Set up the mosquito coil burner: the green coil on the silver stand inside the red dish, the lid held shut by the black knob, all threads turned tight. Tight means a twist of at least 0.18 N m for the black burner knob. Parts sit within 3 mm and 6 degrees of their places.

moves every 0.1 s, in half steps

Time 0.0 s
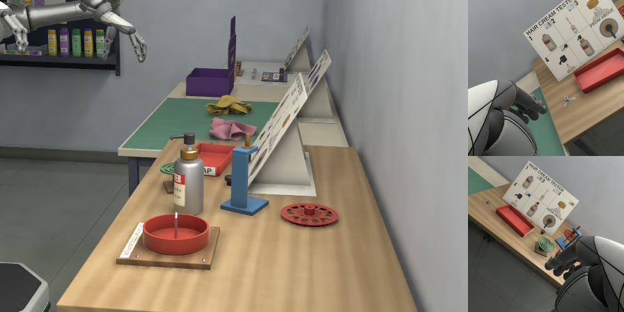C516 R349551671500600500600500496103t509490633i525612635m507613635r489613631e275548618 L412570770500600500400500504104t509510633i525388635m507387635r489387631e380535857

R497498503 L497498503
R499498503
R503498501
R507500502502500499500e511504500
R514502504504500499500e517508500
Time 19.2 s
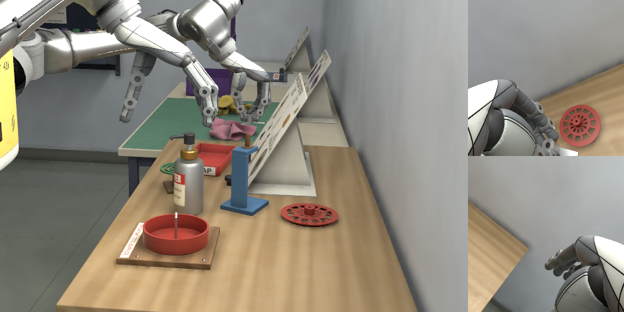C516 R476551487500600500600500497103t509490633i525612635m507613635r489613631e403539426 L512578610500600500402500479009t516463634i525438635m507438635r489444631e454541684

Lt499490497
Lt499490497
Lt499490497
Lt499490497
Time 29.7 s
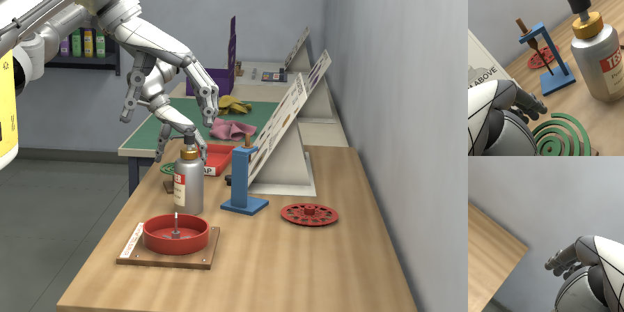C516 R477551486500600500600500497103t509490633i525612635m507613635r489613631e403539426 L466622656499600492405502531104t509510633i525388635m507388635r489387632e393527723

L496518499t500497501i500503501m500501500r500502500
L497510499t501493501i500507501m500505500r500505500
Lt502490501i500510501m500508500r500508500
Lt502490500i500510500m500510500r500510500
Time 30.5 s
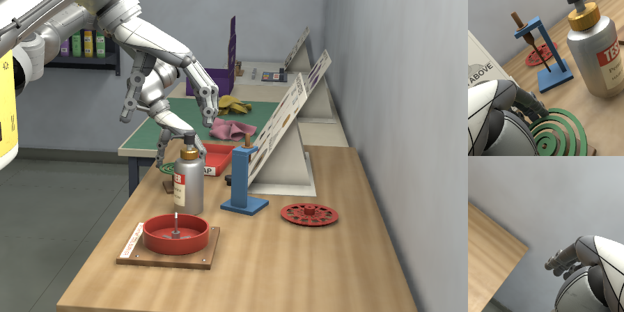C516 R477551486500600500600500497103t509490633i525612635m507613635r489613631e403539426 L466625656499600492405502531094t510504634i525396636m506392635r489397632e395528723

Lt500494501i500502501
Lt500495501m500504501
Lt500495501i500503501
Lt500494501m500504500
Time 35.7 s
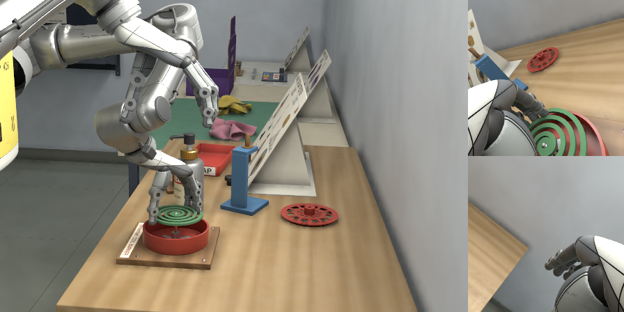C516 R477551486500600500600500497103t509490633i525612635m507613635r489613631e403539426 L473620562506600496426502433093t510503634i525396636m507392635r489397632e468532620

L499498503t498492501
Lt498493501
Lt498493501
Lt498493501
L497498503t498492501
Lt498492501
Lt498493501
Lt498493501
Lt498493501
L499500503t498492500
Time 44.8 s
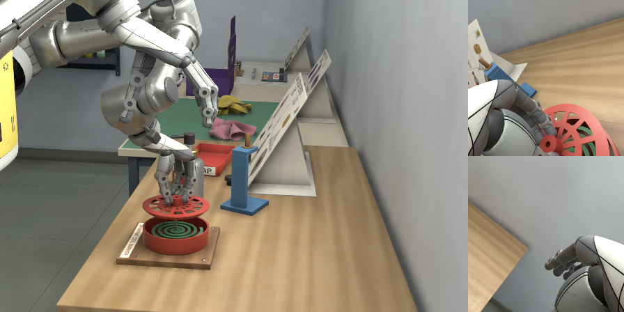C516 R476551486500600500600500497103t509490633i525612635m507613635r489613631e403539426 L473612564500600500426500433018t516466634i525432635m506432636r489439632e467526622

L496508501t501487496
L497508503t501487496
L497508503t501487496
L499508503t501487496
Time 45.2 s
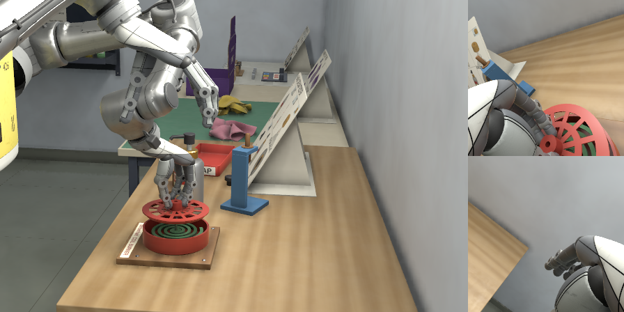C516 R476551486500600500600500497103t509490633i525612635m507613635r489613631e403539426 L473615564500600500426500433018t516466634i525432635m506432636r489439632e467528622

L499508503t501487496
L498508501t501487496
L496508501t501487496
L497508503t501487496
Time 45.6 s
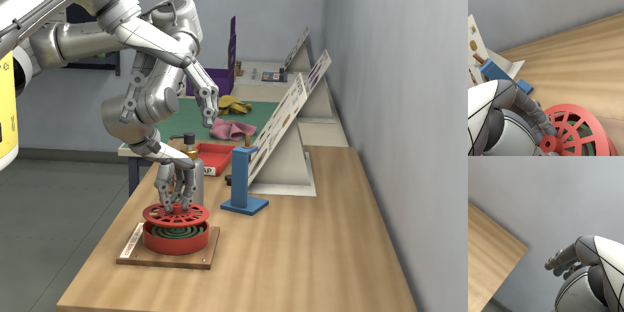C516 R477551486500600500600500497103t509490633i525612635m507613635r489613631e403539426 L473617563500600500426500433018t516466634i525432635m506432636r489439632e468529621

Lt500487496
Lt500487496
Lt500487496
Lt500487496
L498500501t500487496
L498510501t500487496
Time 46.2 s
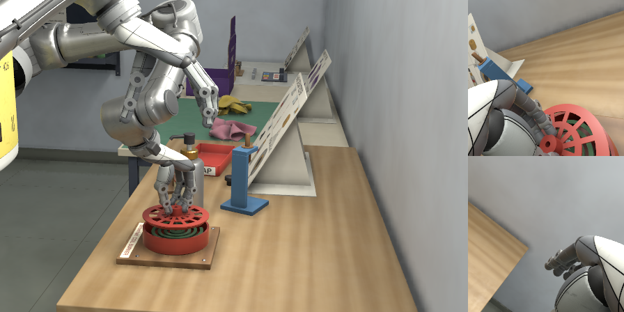C516 R476551486500600500600500497103t509490633i525612635m507613635r489613631e403539426 L473618564500600500426500433018t516466634i525432635m506432636r489439632e468530621

L497522503t500487496
L497524503t500487496
L499520503t500490497i499506498m500505498
L499512503t500497499i500502499m500502499
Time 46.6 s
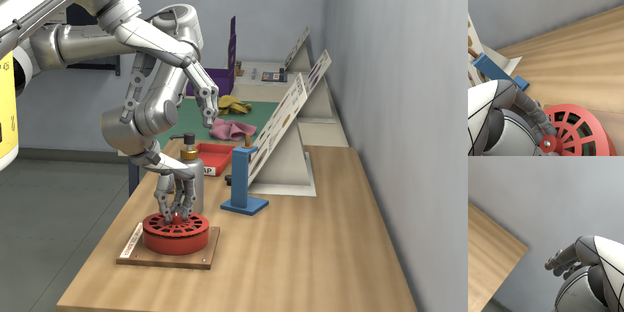C516 R477551486500600500600500497103t509490633i525612635m507613635r489613631e403539426 L473623564500600500426500433018t516467634i525432635m506432636r489439632e468533620

Lt500501500i500499500m500499500
Lr500499500
L498498501i500499500m500499500r500498500
Lt500501500i500499500m500499500r500498500
Lt500503500i500497500m500497500r500496500
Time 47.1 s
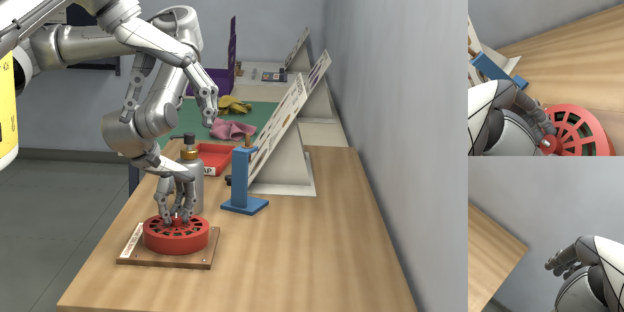C516 R476551486500600500600500497103t509490633i525612635m507613635r489613631e403539426 L473623564500600500426500433022t515468634i525430635m506430636r489437632e468534620

Lt499506500i500494500m500493500r500492500
Lm500495500r500490500
Lt500502500i500497500r500491500
hold
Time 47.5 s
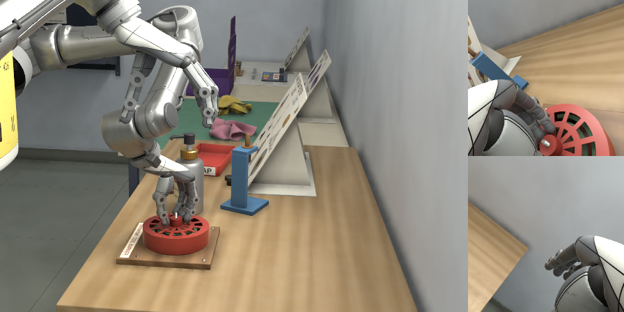C516 R476551486500600500600500497103t509490633i525612635m507613635r489613631e403539426 L473623563500600500426500433033t515474634i525425635m506425636r489427632e468534620

L497486503m500500499
L497462503
L497436503
L498416501
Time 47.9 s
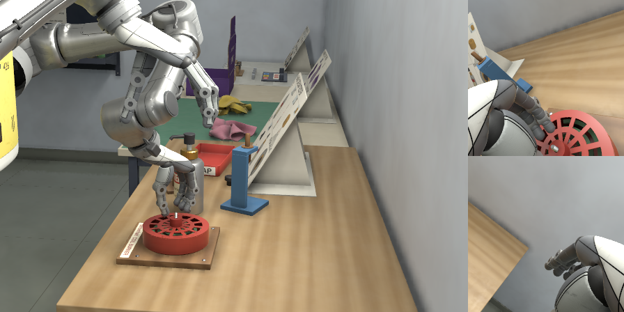C516 R477551486500600500600500497103t509490633i525612635m507613635r489613631e403539426 L473616564500600500426500433033t515473634i525425635m506425635r489424632e467529622

L498406501
L499402503e479426512
L499402503t500501500e471414508
L498402501e472426510
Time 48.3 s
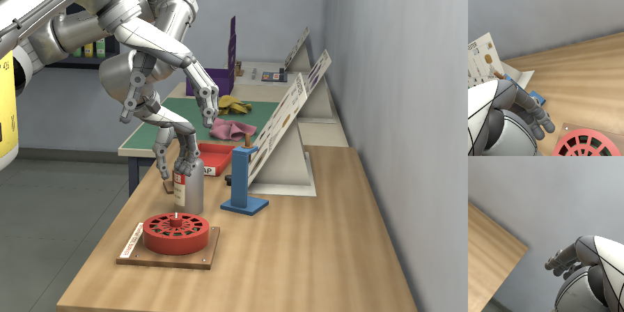C516 R477551486500600500600500497103t509490633i525612635m507613635r489613631e403539426 L473595564500600500426500433033t515473634i525425635m506425635r489424632e463512625

L498412501e477446514
L499428503e473446507
L499452503e475452500
L497478503e487476498
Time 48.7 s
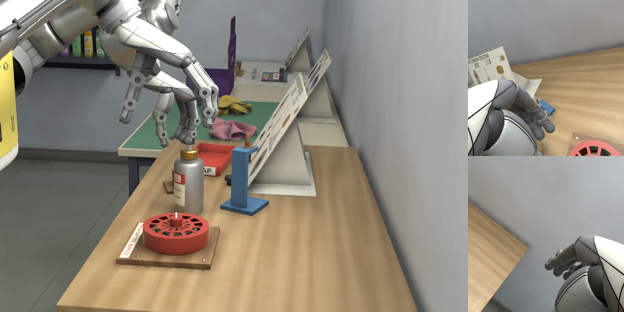C516 R476551486500600500600500497103t509490633i525612635m507613635r489613631e403539426 L473580564500600500426500433034t515474634i525425635m506425635r489424632e457500627

hold
L499500503
hold
B500502500
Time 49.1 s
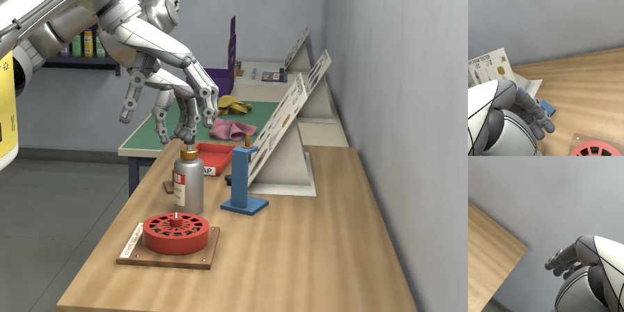C516 R477551486500600500600500497103t509490633i525612635m507613635r489613631e403539426 L473579564500600500426500433034t515474634i525425635m506425635r489424632e456499626

B500508500
B500517500
B500527500
B500536500
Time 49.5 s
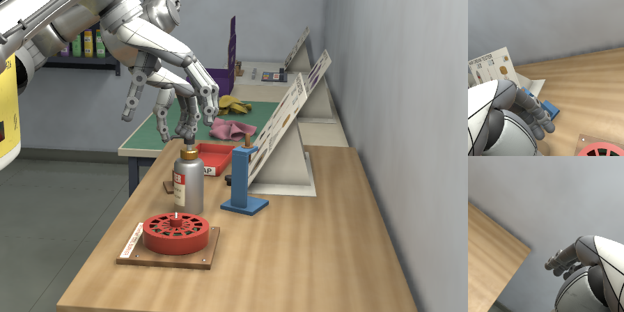C516 R477551492500600501600500497103t509490633i525612635m507613635r489613631e404539433 L473579570500600501426500433034t515474634i525425635m506425635r489424632e457499634

B500543500
B500550500
B500556500
B500561500
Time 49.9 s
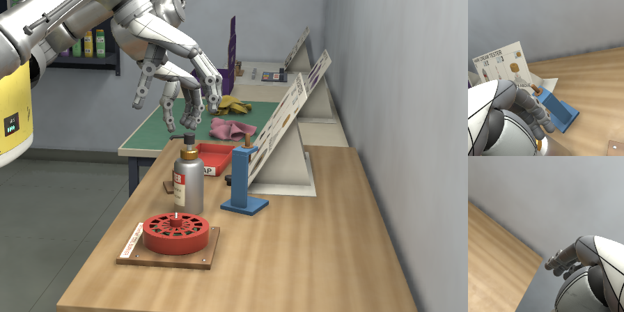C516 R478551514500600500600500497103t509490633i525612635m507613635r489613631e405539454 L474579591500600500426500433034t515474634i525425635m506425635r489424632e457499655

B500565500
B500568500
B500570500
B499570500
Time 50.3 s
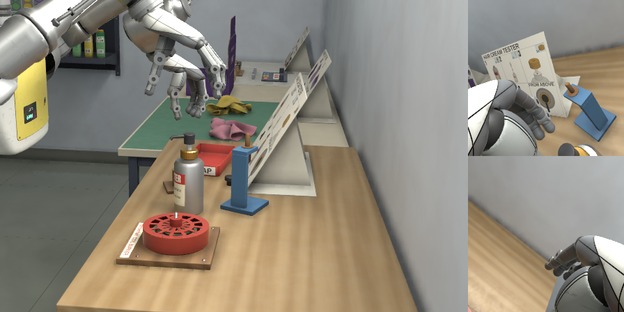C516 R479551543500600500600500497103t509490633i525612635m507613635r489613631e406539483 L475579621500600500426500433034t515474634i525425635m506425635r489424632e459499684

B499568500
B500565500
B500562500
B500557500
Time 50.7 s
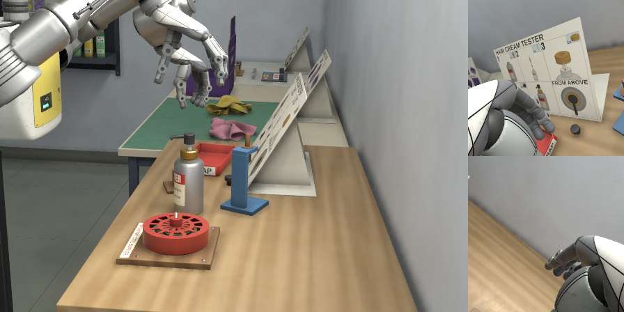C516 R480551572500600500600500497103t509490633i525612635m507613635r489613631e406539512 L476579649500600500426500433034t515474634i525425635m506425635r489424632e460499712

B500551500
B500544500
B500537500
B500528500
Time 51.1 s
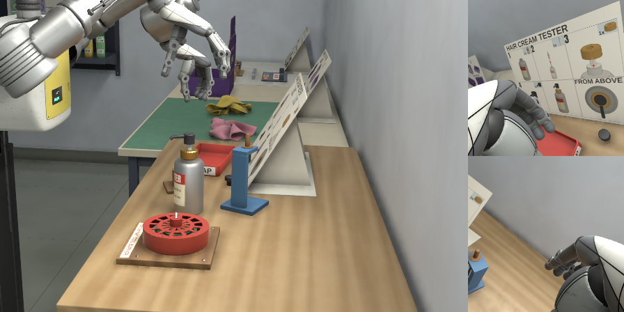C516 R481551592500600500600500497103t509490633i525612635m507613635r489613631e407539531 L477579669500600500426500433034t515474634i525425635m506425635r489424632e460499732

B500519500
B500509500
hold
hold
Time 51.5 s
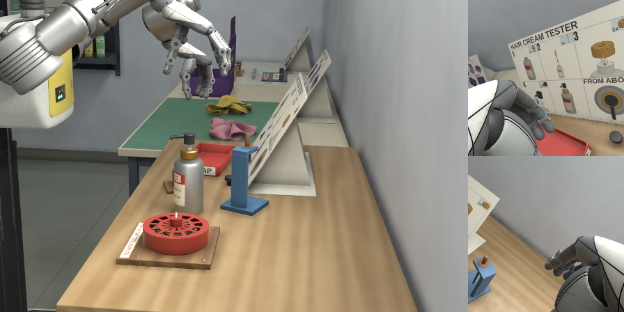C516 R481551597500600500600500497103t509490633i525612635m507613635r489613631e407539536 L477579675500600500426500433034t515474634i525425635m506425635r489424632e461499737

hold
hold
hold
hold
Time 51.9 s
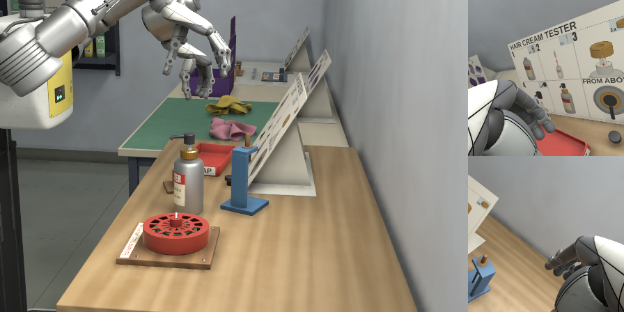C516 R481551597500600500600500497103t509490633i525612635m507613635r489613631e407539536 L477579674500600500426500433034t515474634i525425635m506425635r489424632e461499737

hold
hold
R503510520500516500500t500502501i500498501m500498500r500498500 L482504504500516500500
R510522545500530500500t501505501i500495501m500494500r500495500 L467510509500532500500
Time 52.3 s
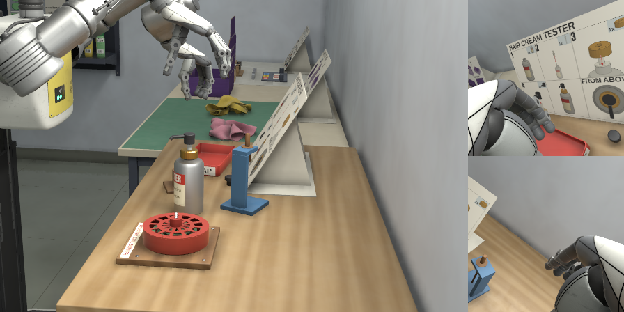C516 R481552598500600501600500492103t509491633i525612635m507612635r489613631e409539537 L476580674500600500423500436034t515474634i525425635m506425635r489424632e461499738

R516530569498536501500t501508500i500492500m500491500r500492500e580496540 L453518517500538500500
R519538578498536501500t502509500i500492499m500490500r500490500e578478547 L443522518498538501500
R519542583499536498500t502510500m500490500r500489500e574464552 L436524516498538501500
R518542581499536498500t502510500i500495499m500490500r500489500e574458561 L431526514500538500500
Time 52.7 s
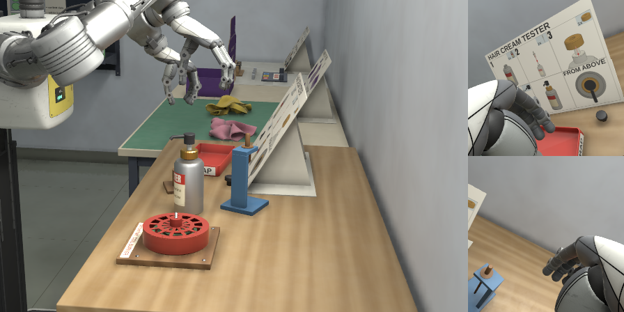C516 R486561613500600500594500465082t511502634i525600635m506600635r489601631e426534547 L465585677500600500408500461034t515474634i525425635m506425635r489424632e460498743

R518542581500536500500t502510500i500493500m500489500r500489500e578460572 L433528513500538500500
R520544580500536500500t502511500i500490500m500489500r500490500e577460579 L439532513501538502500
R520544582500536500500t502511500i500489500m500489500r500490500e574460589 L452536513501538502500
R520544582499536498500t502511500i500489500m500489500r500490500e567458595 L464536511500536500500
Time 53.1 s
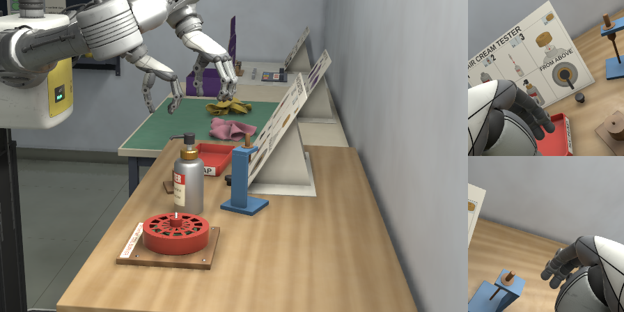C516 R491571630499600500581501441056t513515634i525590635m506586635r489587631e443525564 L452592680500600500401500489034t515474634i525425635m506425635r489424632e461500743

R518546581499536498500t501508500i500489500m500495500r500495500e561460601 L477532508500528500500
R517546579500536500500t500502500i500495500m500496500r500495500e554462606 L487526505498518501500
R518550574500536500500t500502500i500496500m500498500e547468609
R517556572499536498500t500502500e541474611 L496502501500502500500
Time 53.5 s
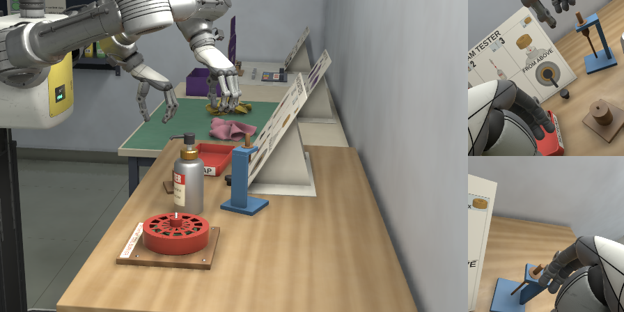C516 R496582647499600500561500421041t514522634i525580635m506579635r489579631e455517587 L449598681500600500400500504034t515474634i525425635m506425635r489424632e463503743

R515560567501534497500t501513498i500492499m500496499e535482611
R515566560502534499500t500501500i500499500m500499500e532504601
R512572551500536500500e533534588
R510578545500536500500t499494501e529542583
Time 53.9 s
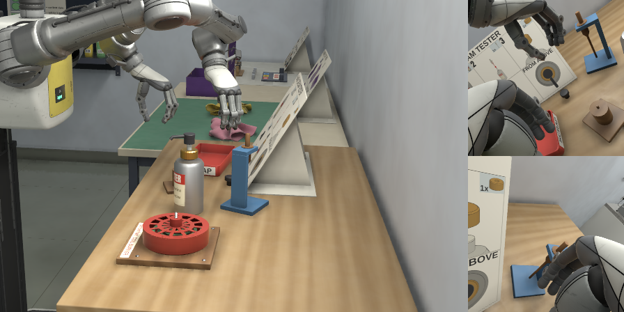C516 R499597660500600499538500407035t515526634i525577635m506577635r489579631e463517609 L449598681500600500400500504034t515474634i525425635m506425635r489424632e463503743

R508584535502536499500m500501500e525550572
R506586528502536499500
R502582518499534498500
R500576513499534498500 L497500499
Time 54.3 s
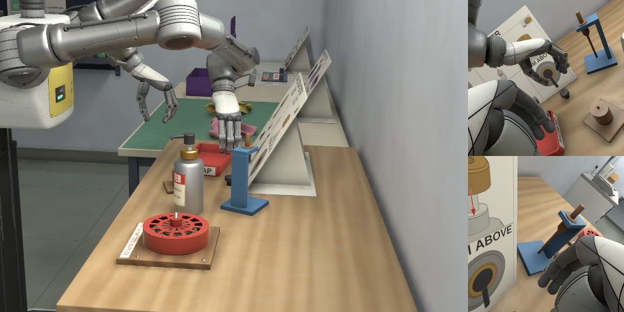C516 R501615666499600499511499401038t514523634i525578635m506578635r489579631e468530622 L449598681500600500400500504034t515474634i525425635m506425635r489424632e463503743

R500560506502526499500
R498542501502518499500
R496520499
hold
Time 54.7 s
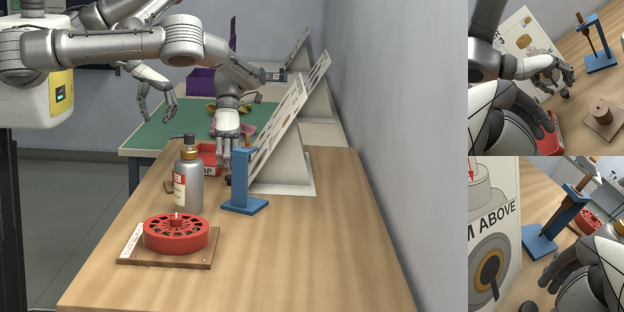C516 R502625667500600500496500400038t514523634i525578635m506578635r489579631e469539625 L449598681500600500400500504034t515474634i525425635m506425635r489424632e463503743

hold
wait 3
R499498498
L497498499
R499498498
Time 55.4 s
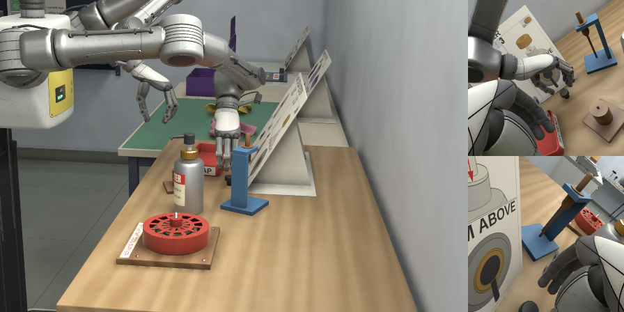C516 R502625667500600500497500400038t514523634i525578635m506578635r489579631e469538625 L449598681500600500400500504034t515474634i525425635m506425635r489424632e463503743

hold
hold
hold
R496514499
R496528499
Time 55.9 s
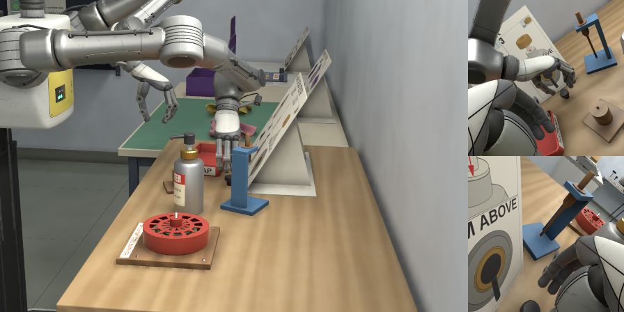C516 R502628667500600500497500400038t514523634i525578635m506578635r489579631e469539625 L449598681500600500400500504034t515474634i525425635m506425635r489424632e463503743

R496532501
R496528501t500502500i500499500m500498500r500498500
R497524499t501505500i500496500m500495500r500495500
R497518499r500495500
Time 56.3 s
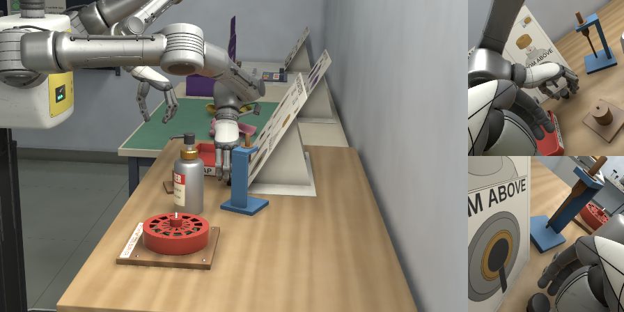C516 R501634667500600500497500400032t515527634i525575635m506575635r489575631e470544626 L449598681500600500400500504034t515474634i525425635m506425635r489424632e463503743

R497510499t501504500i500495500m500495500r500495500
Rt501504500i500496500m500495500r500495500
Ri500496500m500495500r500495500
Rt501504500i500495500m500495500r500495500
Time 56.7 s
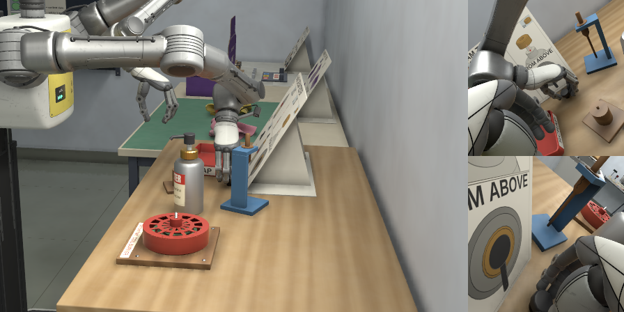C516 R501635667500600500497500400024t515530634i525571635m506570636r489569631e470545626 L449598681500600500400500504034t515474634i525425635m506425635r489424632e463503743

Rt500499500i500498500m500500499r500495500
Rt500506498i500498499m500499499
Rt501514496i499495498m500497498
Rt501516496i499494498m500496499
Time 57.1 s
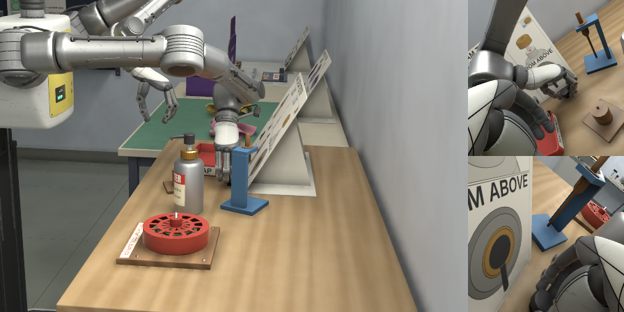C516 R501635667500600500497500400022t515532634i525570635m506570635r489565631e470545626 L449598681500600500400500504034t515474634i525425635m506425635r489424632e463503743

R498494501t501511497
R497470499500494500500t500510498
R497442499500486500500t500509498
R497416497500482500500t500510497i499493498
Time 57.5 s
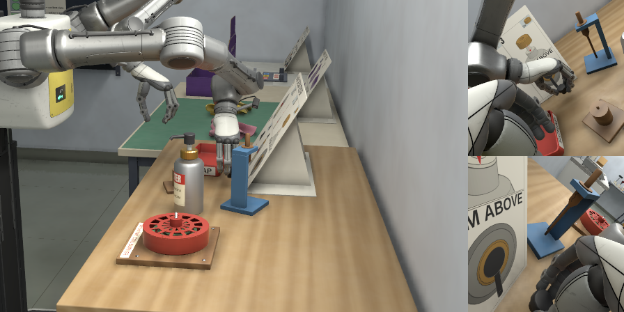C516 R501626667500600500504500400022t515532634i525570635m506570635r489565631e469540624 L449598681500600500400500504034t515474634i525425635m506425635r489424632e463503743

R495400493500482500500t501513497i499492498m500495499
R495392487500482500500t501514496i499491498m500495498
R494394483500482500500t501515496
R491396475500482500500t501516495i499490497m500493497r500499500e475424466
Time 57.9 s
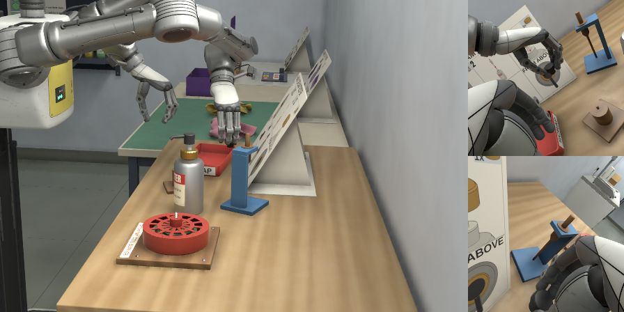C516 R501604664500600501517500402021t516532634i525570635m506569635r489565631e466524618 L449598681500600500400500504034t515474634i525425635m506425635r489424632e463503743

R491400467498482501500t501516495m500494498e467412467
R487404456498482501500t501516495e461416456
R483410445501484502500t501516495e460432440
R480424431501484502500t501516496
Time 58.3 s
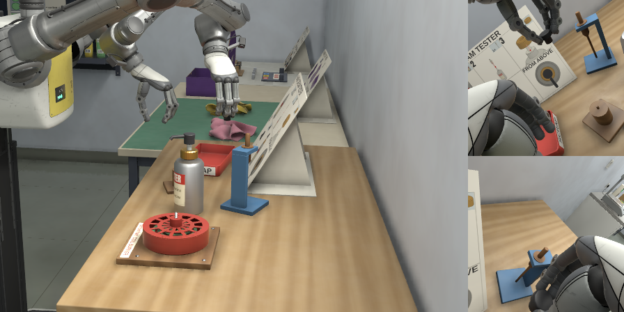C516 R498584653500600501530501405021t516532634i525570635m507569635r489564631e457505607 L449598681500600500400500504034t515474634i525425635m506425635r489424632e463503743

R478438419498482501500t501516496
R476456407498482501500t501516496 L497500499
R474474401498484501500t501516495
R471486400498482501500t501516495
